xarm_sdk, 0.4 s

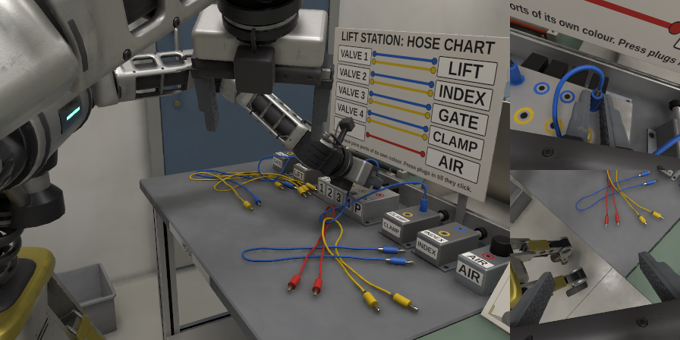R 355 -206 319, 10 51 -85, 96 -28 -5, 100. L 668 241 70, 78 40 -49, 46 -89 1, 13. Base. Camera 287 -673 431, 12 94 -33, 99 -13 0
right.set_servo_cartesian([355.4, -206.4, 319.1, -176.6, -31.4, 72.0])
right.set_gripper_position(773)
left.set_servo_cartesian([667.9, 241.3, 69.5, 179.3, -60.5, 27.8])
left.set_gripper_position(98)
base.move(0.0, 0.0, 0.0)

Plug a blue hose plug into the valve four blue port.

right.set_servo_cartesian([358.0, -205.7, 318.7, -176.4, -31.3, 71.9])
left.set_servo_cartesian([669.9, 242.1, 67.0, 179.2, -60.5, 27.8])
left.set_gripper_position(1)
